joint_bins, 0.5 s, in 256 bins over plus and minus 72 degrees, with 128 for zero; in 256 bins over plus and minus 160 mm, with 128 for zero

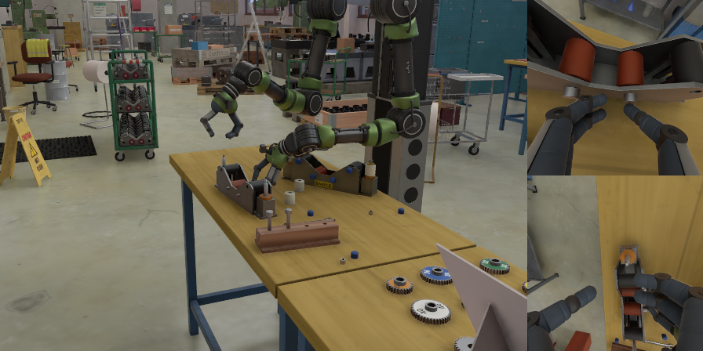R joints -25 12 108 -15 -71 -161, 578 -20 180, 17 5 -98, -98 -9 -18, 45, tips 0 -31 129, 12 31 131, -12 30 131. L joints -6 -16 107 51 -54 75, 491 102 39, 58 -9 -81, 10 -98 18, 22, tips 0 20 146, 12 -19 147, -12 -19 147. Torso joints 749. Base. Camera 1073 1641 595, -35 -89 -30, -93 37 0

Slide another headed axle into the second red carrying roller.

128 128 128 128 128 128 91 128 128 128 128 128 128 128 128 128 127 125 132 127 129 129 46 128 128 128 128 128 128 128 128 128 128 128 128 128
